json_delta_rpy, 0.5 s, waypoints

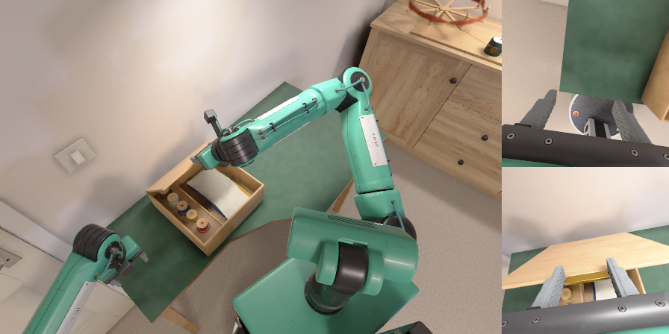R 540 15 363, 70 18 -69, 24 -97 0, 60. L 415 344 203, 0 0 -100, 24 -97 0, 80. Base. Camera 29 182 1019, 48 -31 -82, -57 -82 -2

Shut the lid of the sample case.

{"right": {"position": {"x": -39.8, "y": -9.6, "z": -34.0}, "rotation": {"roll": -0.7, "pitch": 1.6, "yaw": 0.2}, "grip": 0.45}, "left": {"position": {"x": 0.2, "y": 0.1, "z": -0.4}, "rotation": {"roll": -0.2, "pitch": 0.2, "yaw": 0.2}}, "base": {"forward": -0.4, "left": 0.4, "turn_left": 0.0}}
